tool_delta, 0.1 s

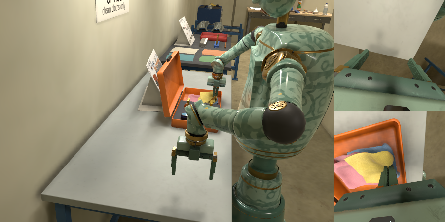R 332 682 1811, 0 100 0, 98 0 -18, 3. L 113 588 849, 0 100 1, 99 0 -15, 110. Base. Camera 726, 2 40 92, 100 -5 0

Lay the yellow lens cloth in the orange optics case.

R500500500500500499517 L500500500 B500500500
